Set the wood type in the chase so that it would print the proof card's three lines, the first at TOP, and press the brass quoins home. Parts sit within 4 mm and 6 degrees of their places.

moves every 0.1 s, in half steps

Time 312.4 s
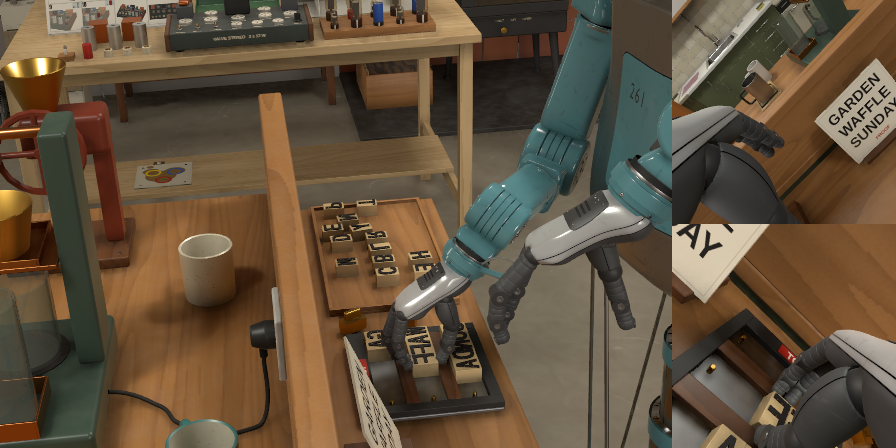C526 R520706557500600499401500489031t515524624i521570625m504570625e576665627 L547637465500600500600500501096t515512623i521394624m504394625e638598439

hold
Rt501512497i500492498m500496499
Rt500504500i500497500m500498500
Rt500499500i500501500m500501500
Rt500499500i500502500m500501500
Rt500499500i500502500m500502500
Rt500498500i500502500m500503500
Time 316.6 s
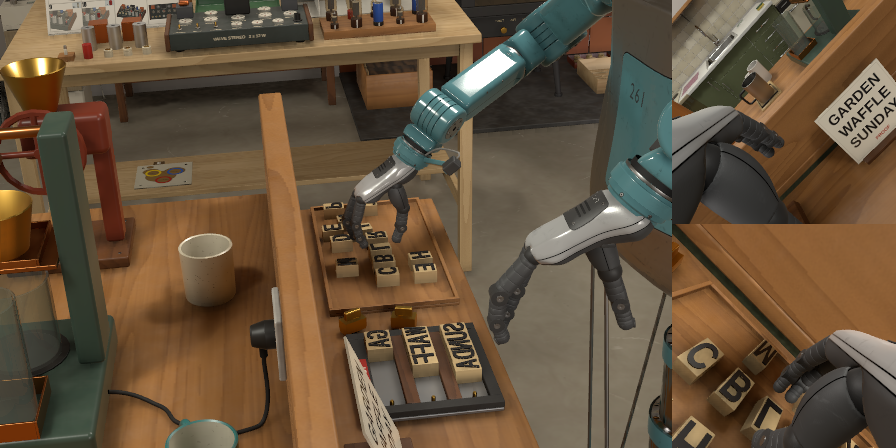C526 R510704642500600500401500486040t515520624i521574625m504575626e587635692 L546637465500600500600500501096t515512623i521394624m504394625e638598439

R500520500
R500510500
hold
hold
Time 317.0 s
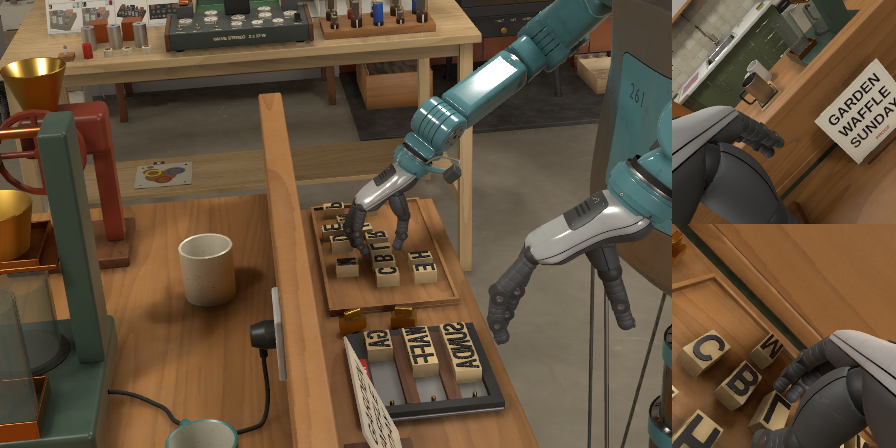C526 R510706642500600500401500486040t515520624i521574625m504575626e587637691 L546637465500600500600500501096t515512623i521394624m504394625e638598439

R500500500
hold
Rt500506500i500495500m500495500
hold
Ri500495500m500494500
Rt500501500i500499500m500499500
Rt500507498i500495499m500498499
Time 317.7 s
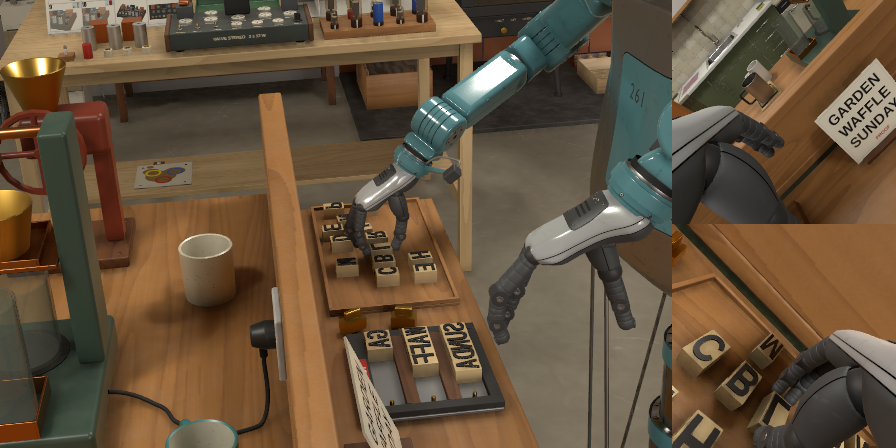C526 R510706642500600500401500486033t515522625i521571626m504571626e587637691 L546637465500600500600500501096t515512623i521394624m504394625e638598439

Rt501514497i500492498m500496498
Rt501517496i500490497m500495498
hold
Ri500490498m501494499
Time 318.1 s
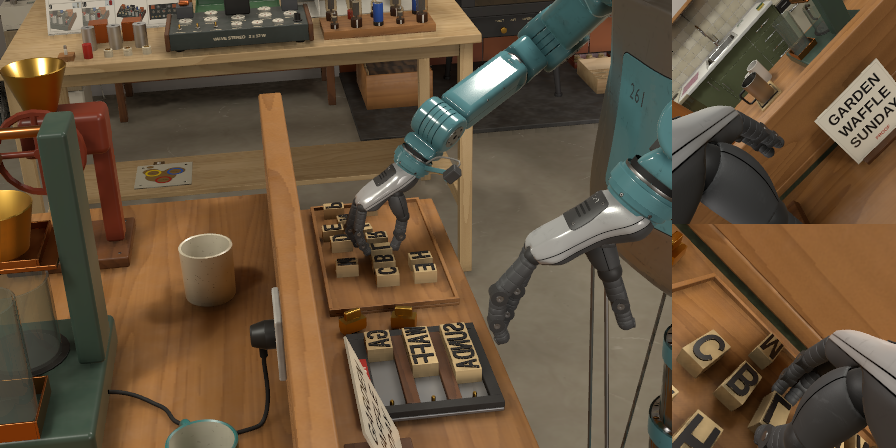C526 R510706642500600500401500486031t515524624i521570625m504570625e587637691 L546637465500600500600500501096t515512623i521394624m504394625e638598439

Rt501516496
R500498500m500494498
R500492500
R500480500
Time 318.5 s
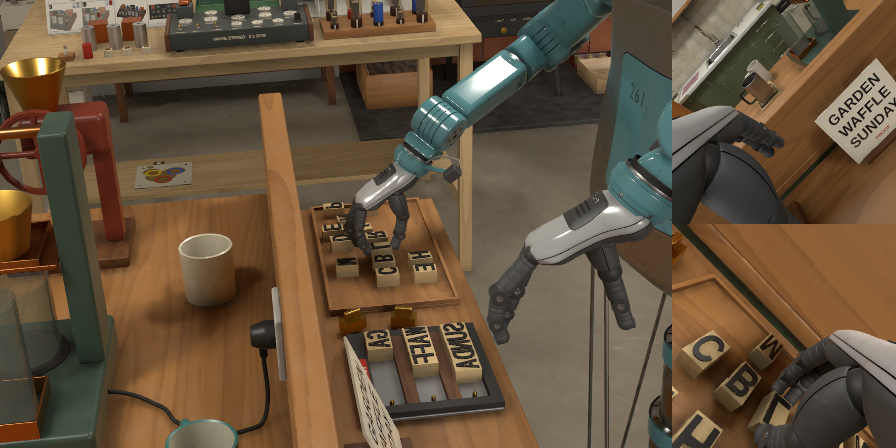C526 R510706642500600500401500486031t515524624i522570625m504570625e587636691 L546637465500600500600500501096t515512623i521394624m504394625e638598439

R500464500
R511460497
R528470492499504501500
R543490490500506500500
